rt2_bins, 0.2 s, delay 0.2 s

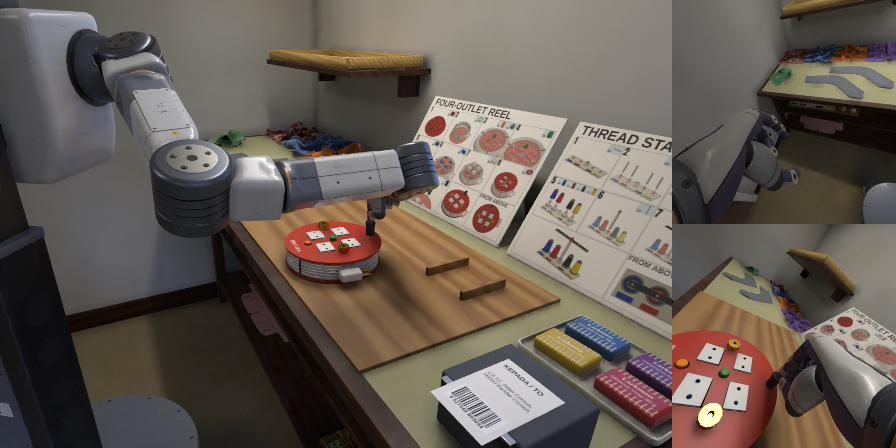R 153 -626 890, 31 17 -93, 91 22 35, 0, tips 21 44 80, 17 47 124, 6 44 75, -10 40 66, -23 38 60. L 421 363 1109, -10 -36 -93, -97 23 1, 27, tips 15 -14 124, 21 -77 125, 6 -34 76, -9 -32 67, -20 -34 61. Base. Camera -666 -693 1225, 91 15 -39, 17 -99 0

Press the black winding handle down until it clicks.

0 128 128 135 128 128 128 255 128 128 128 128 128 128 128 128 128 128 128 128 128 128 128 128 128 128 128 128 128 184 128 128 128 128 128 128 128 128 128 128 128 128 128 128 128 128 128 128
